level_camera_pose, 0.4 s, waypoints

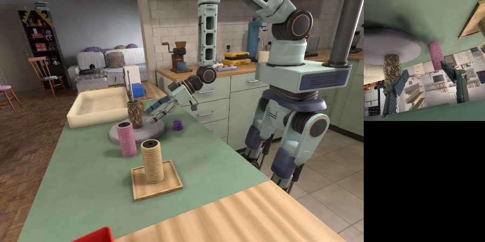R -147 288 701, -84 51 -20, 24 0 -97, 100. Base. Camera 409, -2 41 91, 100 5 0
R463572425416551480524500403100 B500500500

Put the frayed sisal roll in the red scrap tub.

R462574448413550493508501400100
